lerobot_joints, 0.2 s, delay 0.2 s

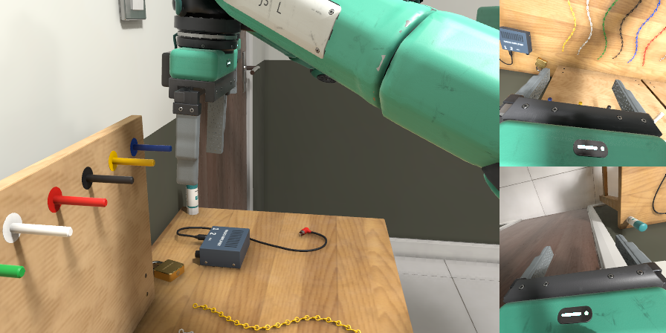R joints 83 29 -60 82 79 -116 49, 667 -187 236, 0 0 -100, 0 100 0, 110. L joints 90 63 -69 101 91 -108 38, 571 399 254, 7 0 -100, 0 100 0, 110. Torso joints 562. Camera 432 904 406, 16 -94 -30, -99 -16 0
{"right_j1.pos": 83.2, "right_j2.pos": 28.8, "right_j3.pos": -59.7, "right_j4.pos": 81.8, "right_j5.pos": 79.2, "right_j6.pos": -115.6, "right_j7.pos": 48.9, "right_grip.pos": 100, "left_j1.pos": 90.4, "left_j2.pos": 62.9, "left_j3.pos": -69.1, "left_j4.pos": 100.7, "left_j5.pos": 91.3, "left_j6.pos": -107.7, "left_j7.pos": 37.7, "left_grip.pos": 100, "t1.pos": 562.0}

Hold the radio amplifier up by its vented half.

{"right_j1.pos": 83.2, "right_j2.pos": 28.7, "right_j3.pos": -59.7, "right_j4.pos": 81.7, "right_j5.pos": 79.2, "right_j6.pos": -115.6, "right_j7.pos": 48.8, "right_grip.pos": 100, "left_j1.pos": 83.7, "left_j2.pos": 61.0, "left_j3.pos": -69.9, "left_j4.pos": 114.2, "left_j5.pos": 82.7, "left_j6.pos": -96.6, "left_j7.pos": 50.8, "left_grip.pos": 100, "t1.pos": 562.3}
